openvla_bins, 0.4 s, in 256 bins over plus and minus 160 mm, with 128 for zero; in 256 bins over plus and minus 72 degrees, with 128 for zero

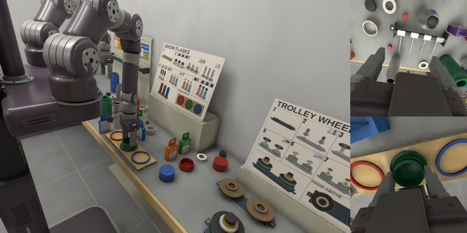R -221 112 919, -11 89 45, 65 41 -65, 61. L -452 -277 1261, -10 88 46, 66 41 -63, 94. Base. Camera 598, 10 -88 -46

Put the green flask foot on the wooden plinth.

127 134 131 128 128 128 152 128 128 128 128 128 128 255 128 128 128
